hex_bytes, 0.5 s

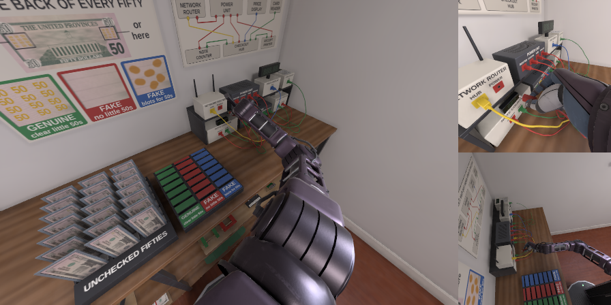R 18 396 666, -52 71 47, 64 -3 76, 0, tips 14 31 105, 13 49 106, 5 38 53, -8 36 47, -18 35 43. Base. Head -52 45. Camera 623, 0 71 71, 100 0 0

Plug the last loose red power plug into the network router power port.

9B188AA5E6CF7019F0FE1800800800800800800800800800800800800800800800800800800800800
